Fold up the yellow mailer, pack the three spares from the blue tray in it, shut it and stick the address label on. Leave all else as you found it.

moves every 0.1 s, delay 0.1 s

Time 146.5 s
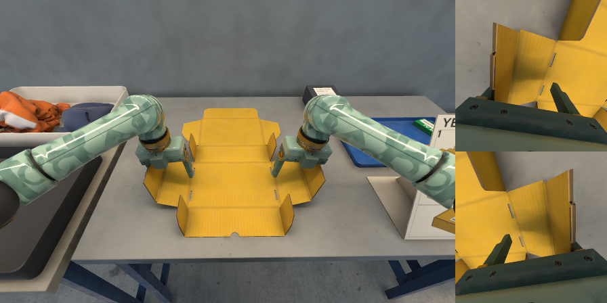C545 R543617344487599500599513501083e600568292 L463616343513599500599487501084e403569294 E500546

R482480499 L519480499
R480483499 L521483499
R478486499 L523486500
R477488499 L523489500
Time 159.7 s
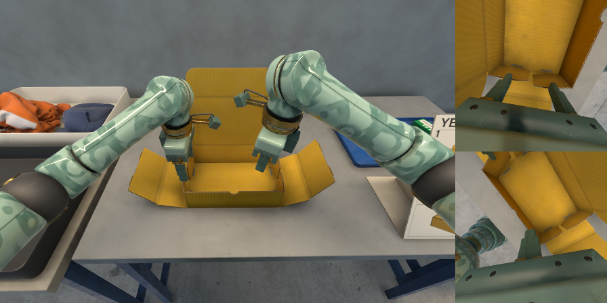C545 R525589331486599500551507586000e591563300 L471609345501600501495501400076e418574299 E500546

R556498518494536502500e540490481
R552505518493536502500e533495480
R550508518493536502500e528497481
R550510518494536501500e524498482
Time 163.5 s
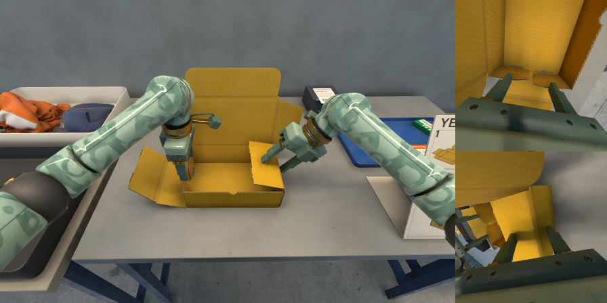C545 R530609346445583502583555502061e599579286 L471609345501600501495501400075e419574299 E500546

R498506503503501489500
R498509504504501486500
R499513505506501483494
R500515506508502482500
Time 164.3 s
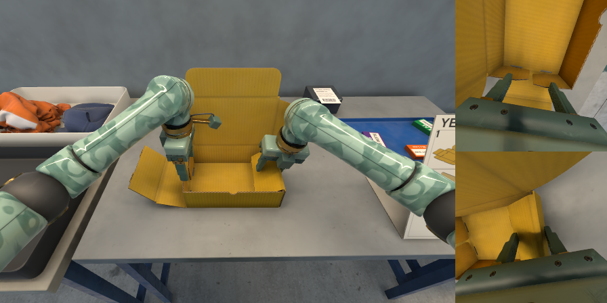C545 R529618349483597519599517503053e592576292 L471609345501600501495501400075e419574299 E500546

R502511505507502492486
R504510506509502492500
R503509507510502493481
R507507506507502496500
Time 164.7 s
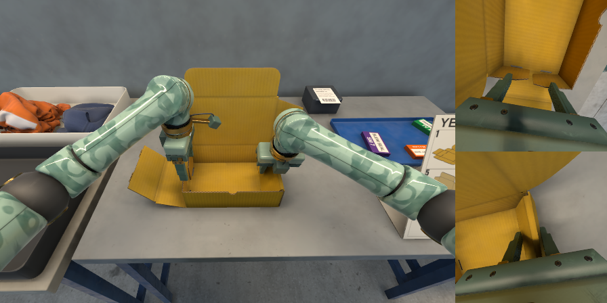C545 R531621351497595532600502501026e590578292 L471609345501600501495501400075e419574299 E500546

R507507504504501499490
R509511503502501499490
R510515503501501499490
R509516503500501498490
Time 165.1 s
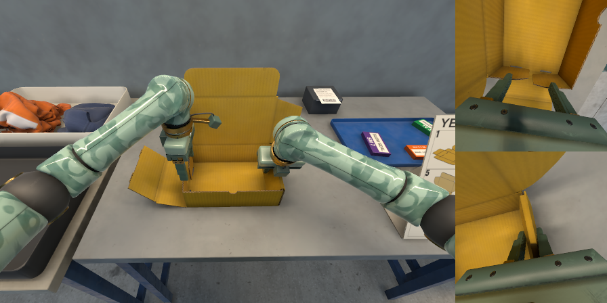C545 R532622352498593538600502501023e593579290 L471609346501600501495501400076e419574299 E500546

R509517503499501497490
R509518503 L501509500
R509519503
R509523503
R509527503
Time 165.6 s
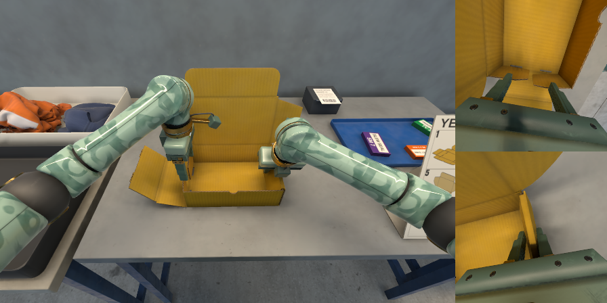C545 R533622352497592538600503501023e593580290 L471609346501600501495501400076e419574299 E500546

R510529503498501496490
R510527502498501497490
R510525502498501497490
R510523502498500496490
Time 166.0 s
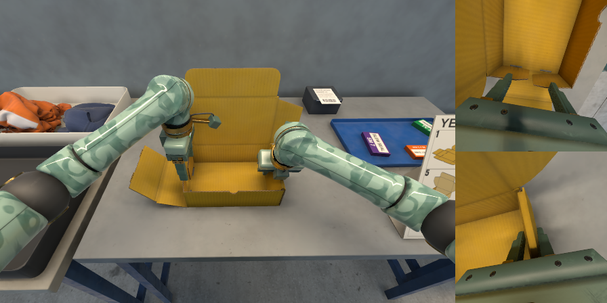C545 R533625352496592539600504501025e593581289 L471609346501600500495500400075e419574299 E500546

hold
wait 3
R509521502
hold
R509522502
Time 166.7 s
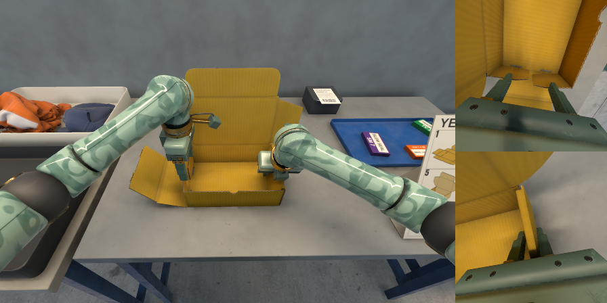C545 R533626352497592539600503501024e593581289 L471609346501600500495500400075e419574300 E500546

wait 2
R507508503497501497510
R506497504498500497497
R504492505499500498490
R502492504
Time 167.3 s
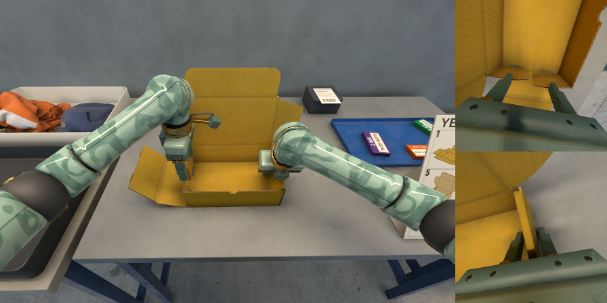C545 R533625352498593537600501501023e592580290 L471608345501600500495500400075e419574299 E500546

R501496501500500499500 L500508499
hold
L501507499
R501500501500500500490
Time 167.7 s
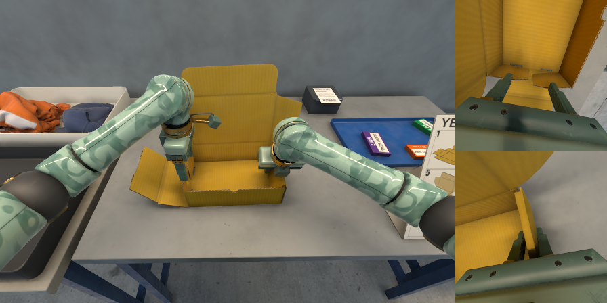C545 R533623352499593537600501501023e592580290 L471609345500600501495501400075e419574299 E500546

R501500501500500500490 L501508499
R500500501500500500490
R499501501500500500490
R499501501500500500491
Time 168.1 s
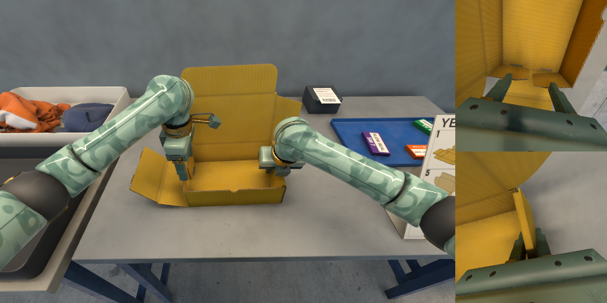C545 R533623353499593537600501501019e592579290 L471609345500600501495501400075e419574299 E500546

R499501500500500500491
hold
hold
L500508499
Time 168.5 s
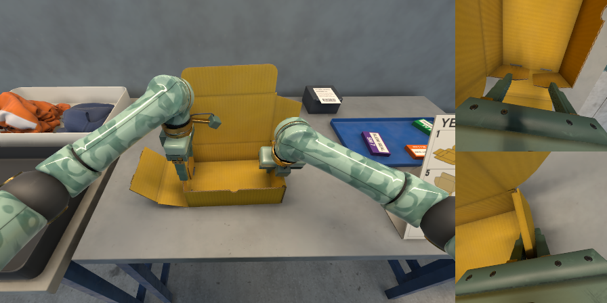C545 R534623353499593537600501501016e592580290 L471609345500600501495501400075e419574299 E500546

hold
hold
R498501500500499499510
R497502500500499499507
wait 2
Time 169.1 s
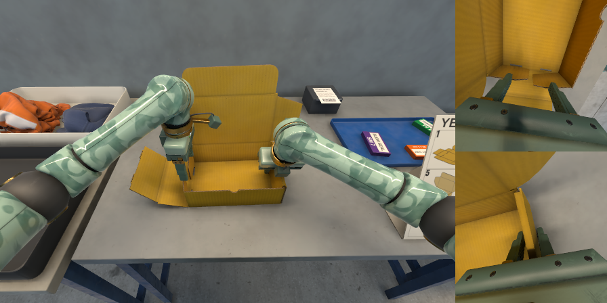C545 R533624353500593537600500501023e591580290 L471609345501600500495500400075e419574299 E500546

R500501500500500500477
hold
hold
hold
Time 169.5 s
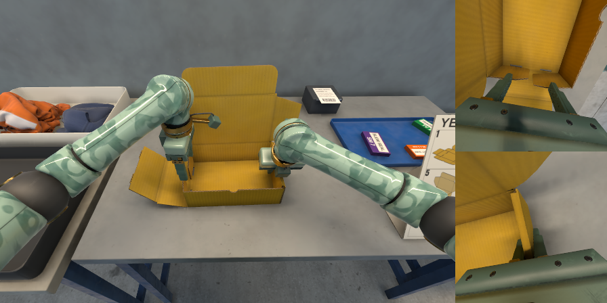C545 R534624353501593538600499501009e591580290 L471609345500600500495500400075e418574299 E500546

hold
hold
R496503502500499502500
R496507505500498502500
R497510504500498501500
